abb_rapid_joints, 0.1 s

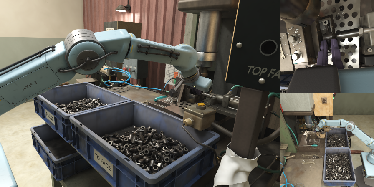R joints 32 56 24 46 -11 49 -37, 813 -252 187, 67 9 -74, 1 -99 -11, 9. Torso joints 403. Base. Camera 126 -665 396, 65 70 -29, 74 -67 4
MoveAbsJ [31.8,56.3,24.2,46.2,-11.0,49.2,-36.5], vmax, fine, tool0;
g_MoveTo 8.6;
Set_torso [402.9];
Set_base [0.0,0.0,0.0];

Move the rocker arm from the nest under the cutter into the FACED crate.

MoveAbsJ [31.9,55.9,24.2,45.8,-11.1,50.4,-36.8], vmax, fine, tool0;
g_MoveTo 0.0;
Set_base [0.0,0.3,0.0];
